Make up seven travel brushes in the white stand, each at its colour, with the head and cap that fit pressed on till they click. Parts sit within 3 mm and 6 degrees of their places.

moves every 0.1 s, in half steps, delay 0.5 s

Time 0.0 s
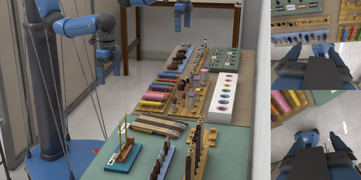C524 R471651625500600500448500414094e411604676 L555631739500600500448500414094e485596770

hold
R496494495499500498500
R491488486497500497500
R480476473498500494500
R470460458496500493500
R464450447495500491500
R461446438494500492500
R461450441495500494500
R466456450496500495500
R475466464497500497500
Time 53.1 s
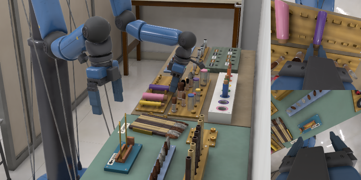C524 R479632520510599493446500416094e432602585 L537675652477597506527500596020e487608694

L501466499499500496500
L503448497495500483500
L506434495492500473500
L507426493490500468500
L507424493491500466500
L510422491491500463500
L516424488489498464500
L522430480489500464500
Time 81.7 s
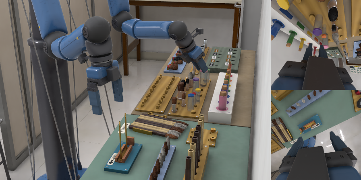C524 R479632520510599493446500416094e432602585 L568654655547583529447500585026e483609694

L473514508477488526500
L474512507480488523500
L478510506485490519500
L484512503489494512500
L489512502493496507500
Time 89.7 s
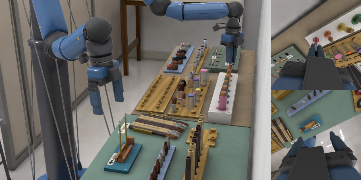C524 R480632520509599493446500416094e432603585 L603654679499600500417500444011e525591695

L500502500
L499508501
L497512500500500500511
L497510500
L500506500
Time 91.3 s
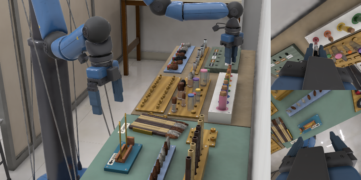C524 R479632520510599493445500416094e432602585 L603654680500600500417500444022e524591696

L440500412501490501500
L441502413500490500500
L441500416499488501500
L439500417499488501500
L439500417499490501500
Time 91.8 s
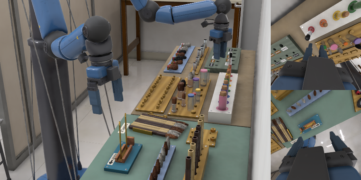C524 R479632520510599493445500416094e432602585 L590650680500600500420500439026e512599697

L439500417500490500500
L441498416500488500500
L441500416499488501500
L441504416499490501500
L442510418499490501500
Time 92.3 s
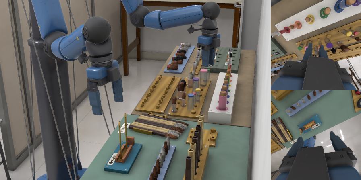C524 R479632520510599493445500416094e432602585 L573650656500600500428500431026e502603691

L446516425499490499500
L458528441499492499500
L470538457499492501500
L483538475
L492532488499498501500
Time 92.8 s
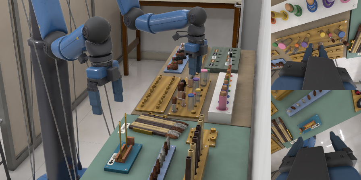C524 R479632520510599493445500416094e432602585 L556650633500600501435500424026e496603684

L496522496
L499512499
L499506501
hold
hold
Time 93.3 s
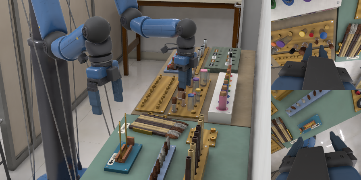C524 R479632520510599493445500416094e432602585 L546658619500600500441500419026e494603679

hold
L501516501
L501536501501498499500
L500546500
L500546500
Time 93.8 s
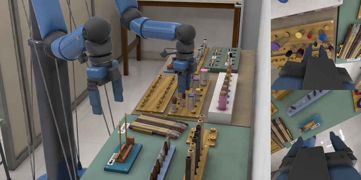C524 R479632520510599493446500416094e432602585 L545662618499600500441500419026e494603679

L500540500
L500530500499500499474
L500518500
L499510501
L500504500
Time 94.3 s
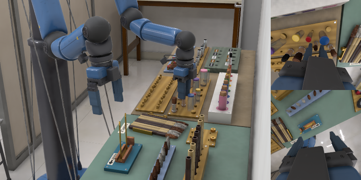C524 R479632520510599493446500416094e432602585 L546670618500600501442500418026e494602678

hold
hold
hold
hold
hold
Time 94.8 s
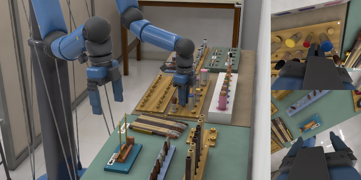C524 R479632520510599493446500416094e432602585 L546676618500600500442500418013e494602678

L500486500
L501466501
L504440504
L508418509
L518408517
L530410527
L549430542
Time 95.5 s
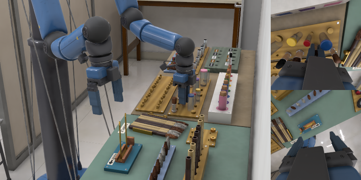C524 R479632520510599493445500416094e432602585 L546674618500600500442500418013e494602678

L564450556
L574472565
L577486568
L577492568
L577494568
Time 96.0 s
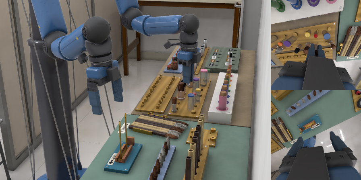C524 R479632520510599493445500416094e432602585 L551652623501600500442500419013e495603680

L578494569
L577494568
L576494566
L573496563
L564498556
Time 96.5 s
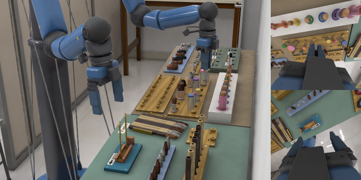C524 R479632520510599493446500416094e432602585 L572646641500600500442500418013e504600683

L551502545
L535508530
L519512518
L508512509
L503510503
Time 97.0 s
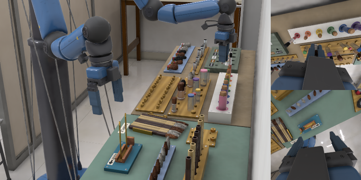C524 R479632520510599493446500416094e432602585 L592645659500600500442500418013e517595687

L500506500
hold
hold
L499502499
L499508499500502500500
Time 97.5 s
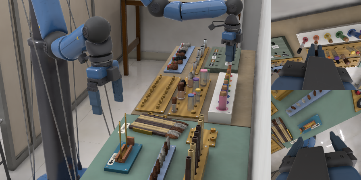C524 R479632520510599493446500416094e432602585 L599648665500600500442500418013e523591690

L499516499
L500520500
L499526501
L497530500
L494534503
L493540504
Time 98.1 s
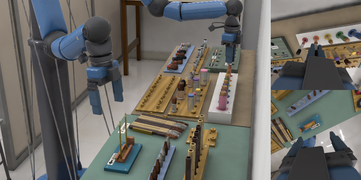C524 R479632520510599493446500416094e432602585 L599649665500600500442500419013e523591689

L493544504
L494542503
L506506500500500500500
hold
L503506500500500500500
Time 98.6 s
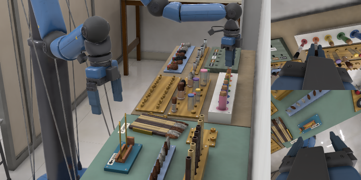C524 R479632520510599493446500416094e432602585 L599653665502600500441501419013e523591689

hold
hold
L503504500
L501502501
L500496500
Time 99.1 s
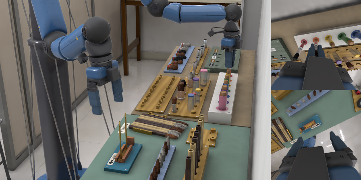C524 R479632520510599493446500416094e432602585 L599654665501600500441500419013e523591690

L500492500
L500490500500498500500
L500492500
hold
hold
